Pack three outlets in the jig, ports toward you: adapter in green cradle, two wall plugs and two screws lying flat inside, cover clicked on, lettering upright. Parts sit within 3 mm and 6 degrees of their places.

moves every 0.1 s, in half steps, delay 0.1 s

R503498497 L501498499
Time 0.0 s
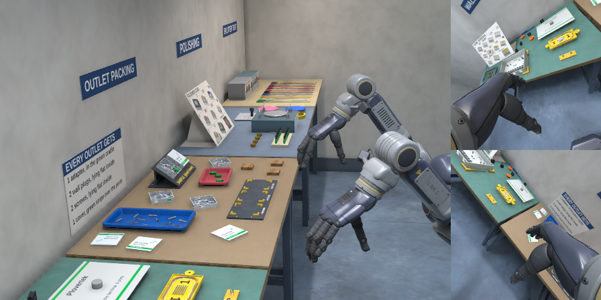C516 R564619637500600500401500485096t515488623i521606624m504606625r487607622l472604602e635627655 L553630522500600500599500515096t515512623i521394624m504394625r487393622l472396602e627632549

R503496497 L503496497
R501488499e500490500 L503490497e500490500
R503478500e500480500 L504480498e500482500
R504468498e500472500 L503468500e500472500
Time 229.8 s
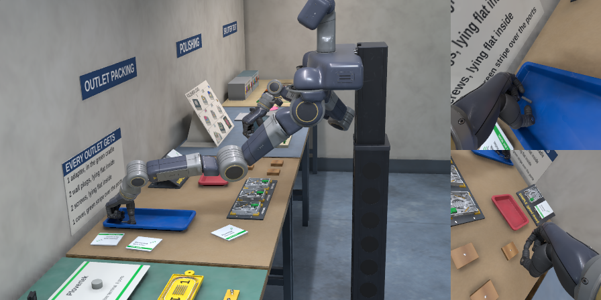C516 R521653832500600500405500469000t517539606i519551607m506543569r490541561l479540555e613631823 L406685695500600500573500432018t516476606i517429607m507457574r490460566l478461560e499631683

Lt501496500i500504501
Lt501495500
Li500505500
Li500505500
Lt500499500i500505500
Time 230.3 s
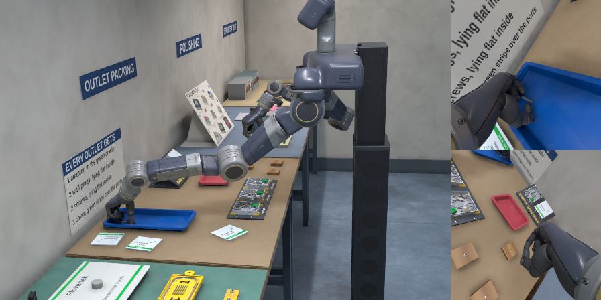C516 R521653832500600500405500469000t517539606i519551607m506543569r490541561l479540555e613631823 L406685694500600500573500432012t517472606i517433607m507457574r490460566l478461560e499631683

L504500499t500499500i500504501
Lt500497500i500504501
Lt500497500i500505500
Lt500496500i500505500
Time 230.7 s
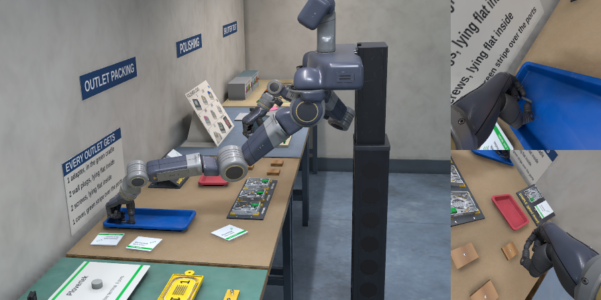C516 R521653832500600500405500469000t517539606i519551607m506543569r490541561l479540555e613631823 L406685695500600500573500432006t517470606i518439608m507457574r490460566l478461560e499632683

Lt500496500i500505500
Li500505500
Lt500497500i500505500
Lt500497500i500504500
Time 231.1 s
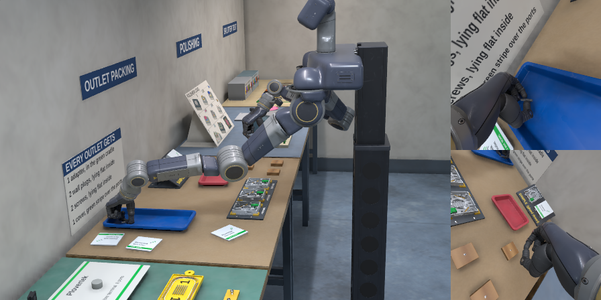C516 R521653832500600500405500469000t517539606i519551607m506543569r490541561l479540555e613631823 L406685695500600500573500432000t517465607i519445608m507457574r490460566l478461560e499632683

Lt500497500i500503500
Lt500500499i500501500
Lt501498498i501503498m500500498r500500498l501500498
Lm500500497r500500497
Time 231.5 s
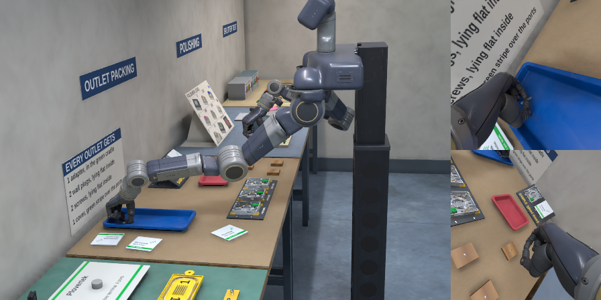C516 R521653832500600500405500469000t517539606i519551607m506543569r490541561l479540555e613631823 L406685695500600500573500432000t517464607i519447608m507457574r490460566l478461560e499632683

Lt501496498i501504498m500500497r500500497l501500497
Lt500497499m500500497r500500497
Lm500500497r500500497l500500497
Lm500500497r500500497
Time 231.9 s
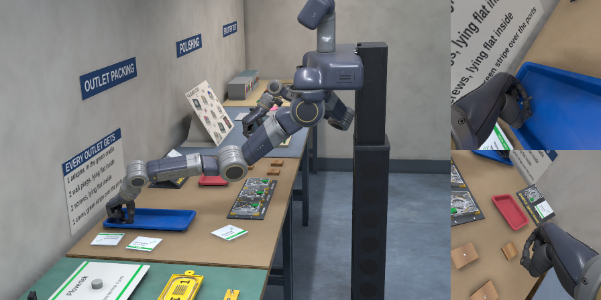C516 R521653832500600500405500469000t517539606i519551607m506543569r490541561l479540555e613631823 L406685695500600500573500432000t518464606i520448607m507457570r490460562l479461557e499632683

Lm500500497r500500497l500499498
hold
Lm500499498r500499498l500499498
L502492498
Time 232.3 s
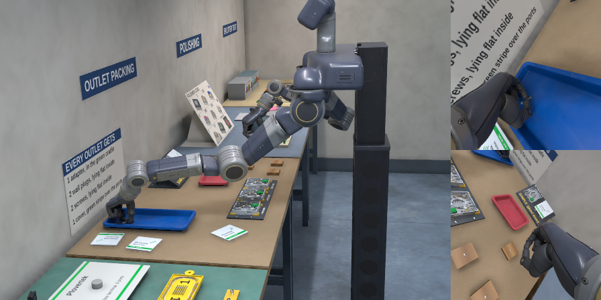C516 R521653832500600500405500469000t517539606i519551607m506543569r490541561l479540555e613631823 L406685695500600500573500432000t518464606i520448607m507457566r490460559l479460554e499632683

L502482498
L502468500i500504498m500499499r499498499l500499499e498492511
L502462500
L502472500
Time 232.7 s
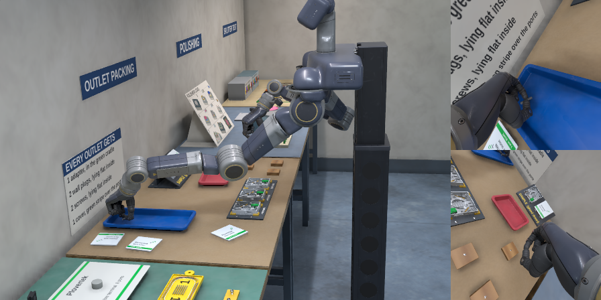C516 R521653832500600500405500469000t517539606i519551607m506543569r490541561l479540555e613631823 L407680694500600500573500432000t518464606i519448608m507455565r490458557l478459552e499631684

hold
hold
hold
L513476506
L534458518500500498500
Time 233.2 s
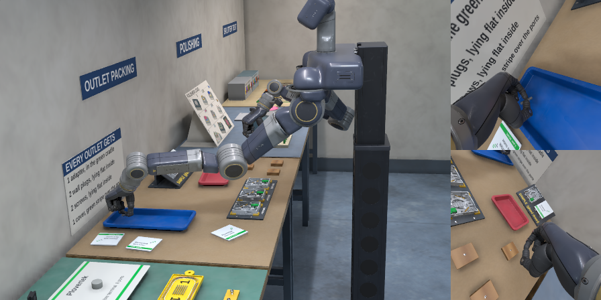C516 R521653832500600500405500469000t517539606i519551607m506543569r490541561l479540555e613631823 L407678695500600500573500432000t518464606i519448608m507455565r490457557l478459552e500631686

L564470539499498496500
L592490556499498494500
L606500563498498492500
L606500565500498490500
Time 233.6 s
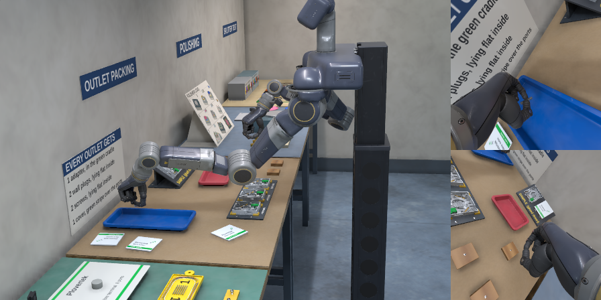C516 R521653832500600500405500469000t517539606i519551607m506543569r490541561l479540555e613631823 L419673702502600499574498432000t518464606i519448608m507455565r490457557l478459552e509639691

L606502563500496490500
L606502563500496490500
L606502563500496490500e573532510
L606500563500496492500e570528505
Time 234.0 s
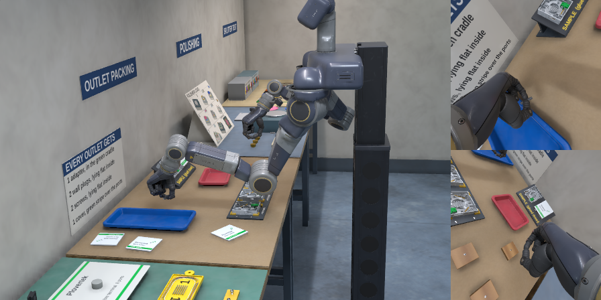C516 R521653832500600500405500469000t517539606i519551607m506543569r490541561l479540555e613631823 L446673719509600499575492435000t518464606i519448608m507455565r490457557l478459552e531651696

L606500563498498492500
L606500563498498490500
L604500564500496490500
L604502564500496490500i501505497
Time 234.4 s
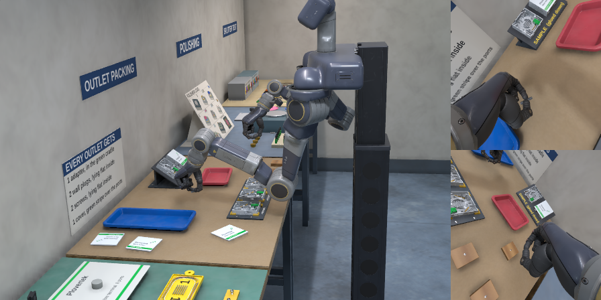C516 R521653832500600500405500469000t517539606i519551607m506543569r490541561l479540555e613631823 L466673731514599498576488436000t518464606i519448608m507455565r490457557l478459552e542655694

L604500564500496492500
L603500562500496492500
L605500561500496492500
L604500564500496492500
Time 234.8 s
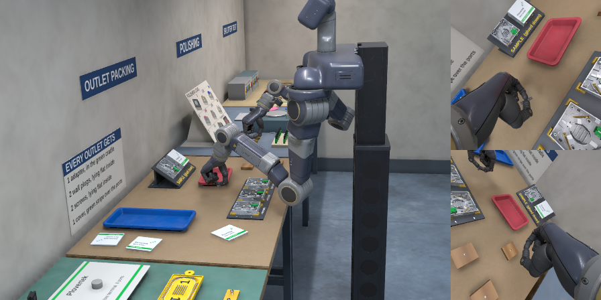C516 R521653832500600500405500469000t517539606i519551607m506543569r490541561l479540555e613631823 L489673745520598498577483439000t518464606i519448608m507455565r490457557l478459552e551658690

L604500564500498490500
L603498562498496490500
L603498562498496492500
L601502560501496494500
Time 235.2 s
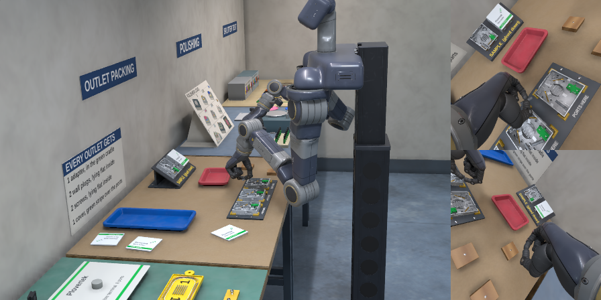C516 R521653832500600500405500469000t517539606i519551607m506543569r490541561l479540555e613631823 L512673760526596498578478441000t518464606i519448608m507455565r490457557l478459552e555659689

L576520544501498494500
L546536526501498496500e516502497
L520536510e512502489
L506526501
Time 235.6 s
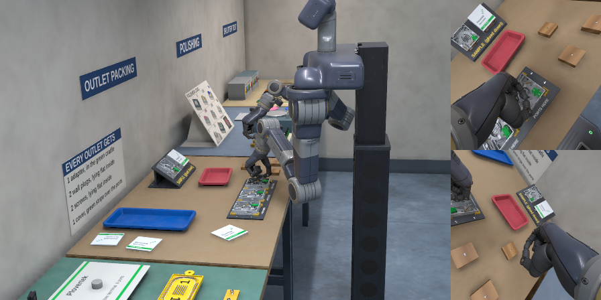C516 R521653832500600500405500469000t517539606i519551607m506543569r490541561l479540555e613631823 L529677770530595499578475443000t518464606i519448608m507455565r490457557l478459552e558659690

L500514498
hold
L502498498
hold
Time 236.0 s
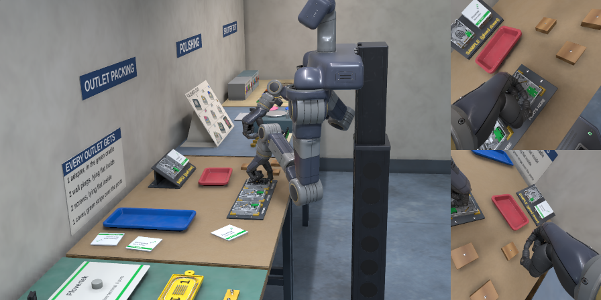C516 R521653832500600500405500469000t517539606i519551607m506543569r490541561l479540555e613631823 L530681770530595499578474443000t518464606i519448608m507455565r490457557l478459552e558659689

hold
hold
hold
L500500498
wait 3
Lt500499500i501502498
Lt500499500i500501500
L502498498t500502500i500498500
